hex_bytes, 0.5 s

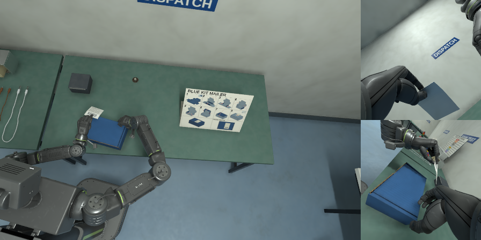R -173 1288 440, 0 100 0, -91 0 41, 40, tips 13 13 105, 18 66 106, 3 66 105, -11 66 102, -23 68 92. L -358 1228 476, 18 37 91, -7 93 -36, 0, tips 13 -35 103, 14 -44 105, 5 -38 54, -8 -35 48, -18 -35 44. Base. Camera 2227, 11 93 36, 99 -12 0

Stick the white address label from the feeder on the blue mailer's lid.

7FF7F8801800800800835800800800800800800800800800800800800800800800AF790E5CF89389182CFFF800800800800800800800800800800800800800800800800800800
